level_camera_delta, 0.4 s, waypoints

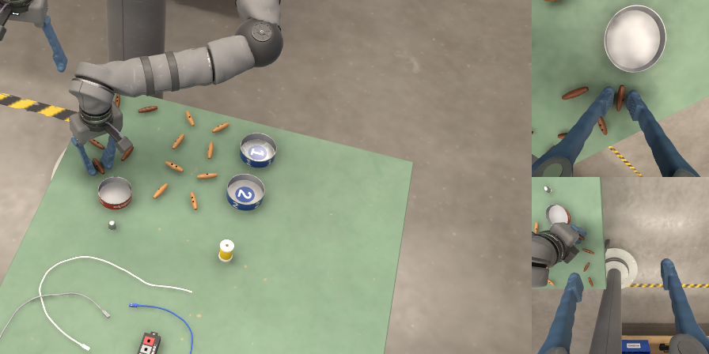R -321 1241 1183, 0 100 0, -100 0 5, 124. L -184 1486 1127, -1 100 0, -84 -1 -54, 21. Camera 2300, 9 79 60, 99 -12 0

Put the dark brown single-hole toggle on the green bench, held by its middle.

R500500500 L501497500500500500513
